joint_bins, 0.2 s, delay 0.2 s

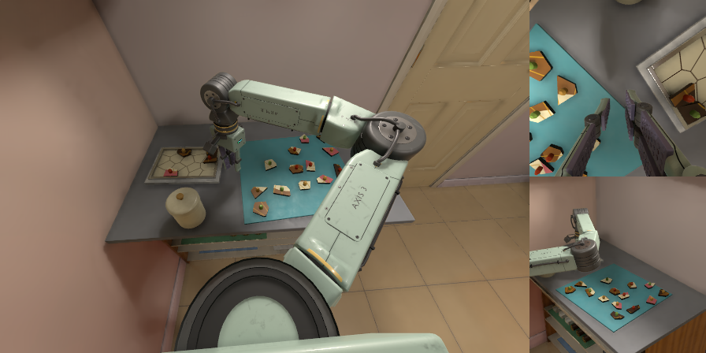R joints 49 101 -83 113 -78 91 -76, 671 68 80, 1 0 -100, 63 78 1, 23. Torso joints 498. Base. Camera 232 -5 542, 63 -4 -77, -7 -100 0

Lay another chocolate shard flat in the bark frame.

150 125 129 145 127 126 132 48 128 128 128 128
